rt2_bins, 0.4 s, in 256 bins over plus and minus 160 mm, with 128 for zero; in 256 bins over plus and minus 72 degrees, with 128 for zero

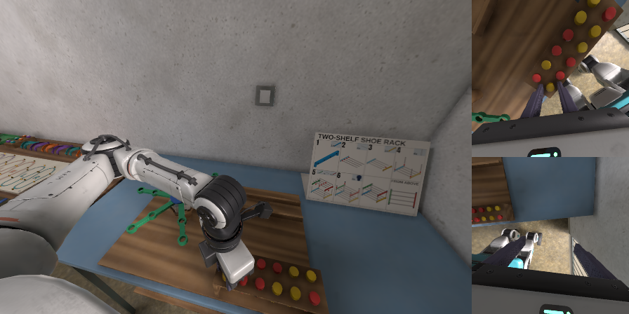R 310 -320 320, 0 0 -100, 0 -100 0, 128. L 284 131 109, 0 0 -100, -51 -86 0, 36. Base. Camera 150 40 552, 75 37 -55, 44 -90 0

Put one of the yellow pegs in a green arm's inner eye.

0 128 128 128 128 128 128 0 128 128 128 128 128 128 255 128 128 128
